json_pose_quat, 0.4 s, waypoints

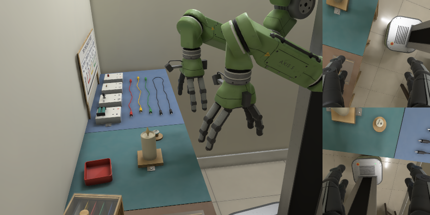R 355 -155 140, 1 1 -100, -1 -100 -1, 126, tips 18 -74 147, 18 74 147, -18 74 147, -18 -74 147. L 360 148 171, 1 -5 -100, -99 -13 -1, 126, tips 18 74 147, 18 -74 147, -18 -74 147, -18 74 147. Base. Camera 674 718 569, -21 -87 -44, -96 26 -5
{"right": {"position": [0.355, -0.155, 0.140], "rotation": [0.007, -1.000, 0.004, -0.007], "gripper": 0.126, "thumb": [0.018, -0.074, 0.147], "index": [0.018, 0.074, 0.147], "middle": [-0.018, 0.074, 0.147], "ring": [-0.018, -0.074, 0.147]}, "left": {"position": [0.360, 0.148, 0.171], "rotation": [0.014, 0.751, -0.660, 0.019], "gripper": 0.126, "thumb": [0.018, 0.074, 0.147], "index": [0.018, -0.074, 0.147], "middle": [-0.018, -0.074, 0.147], "ring": [-0.018, 0.074, 0.147]}, "base": [0.000, 0.000, 0.000]}

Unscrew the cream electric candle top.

{"right": {"position": [0.356, -0.153, 0.139]}, "left": {"position": [0.361, 0.150, 0.170]}, "base": [0.034, 0.088, -0.103]}
